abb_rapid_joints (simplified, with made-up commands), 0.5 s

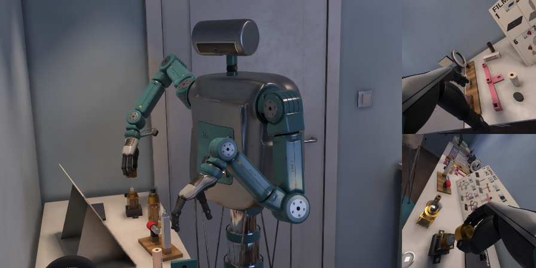R joints 53 120 -98 123 -34 21 91, 205 -452 180, 0 0 -100, 79 61 0, 36, tips 15 20 124, 24 71 125, 6 71 125. L joints 4 13 -13 144 3 -105 19, 358 201 207, 0 0 -100, -100 0 0, 96, tips 15 12 123, 21 -106 124, 4 -106 125. Torso joints 403. Base. Camera 1110 1307 735, -57 -80 -20, -81 59 -3
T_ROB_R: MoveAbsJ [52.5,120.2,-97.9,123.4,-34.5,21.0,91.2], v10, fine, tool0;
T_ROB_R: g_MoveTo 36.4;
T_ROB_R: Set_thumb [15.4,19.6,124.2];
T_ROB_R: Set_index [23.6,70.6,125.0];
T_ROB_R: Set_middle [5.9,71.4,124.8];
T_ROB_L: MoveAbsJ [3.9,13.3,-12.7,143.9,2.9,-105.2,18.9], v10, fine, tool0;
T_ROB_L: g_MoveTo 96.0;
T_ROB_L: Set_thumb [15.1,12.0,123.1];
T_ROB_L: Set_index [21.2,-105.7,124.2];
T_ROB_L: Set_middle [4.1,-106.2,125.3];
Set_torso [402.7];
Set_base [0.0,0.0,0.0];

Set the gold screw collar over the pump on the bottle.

T_ROB_R: MoveAbsJ [53.8,118.7,-99.6,122.3,-35.2,21.4,90.8], v20, fine, tool0;
T_ROB_R: g_MoveTo 21.9;
T_ROB_R: Set_thumb [16.4,34.4,121.3];
T_ROB_R: Set_index [22.7,62.9,123.3];
T_ROB_R: Set_middle [5.8,64.5,122.8];
T_ROB_L: MoveAbsJ [3.8,13.4,-12.7,143.8,2.9,-105.0,18.9], v10, fine, tool0;
Set_base [-0.1,0.0,0.0];
